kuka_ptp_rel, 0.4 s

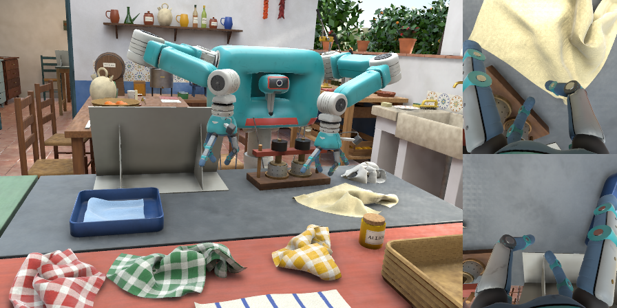R joints 85 68 -89 97 -82 75 2, 481 -321 145, -1 -1 -100, -74 -68 1, 27, tips 0 -20 123, 96 0 109, 0 20 123, -96 0 109. L joints 91 26 -95 86 -86 69 90, 452 40 83, 1 1 -100, 97 24 1, 27, tips 0 20 123, 96 0 108, 0 -20 123, -97 0 108. Torso joints 475. Base. Camera 1489 -644 452, -91 32 -26, 32 95 4

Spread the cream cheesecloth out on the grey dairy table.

R: PTP_REL {A1 2.41, A2 -10.69, A3 -1.26, A4 0.50, A5 -1.77, A6 -1.31, A7 25.44}
L: PTP_REL {A1 0.14, A2 7.76, A3 -2.24, A4 9.52, A5 -1.05, A6 -2.35, A7 4.06}
L: GRIP(27.2)
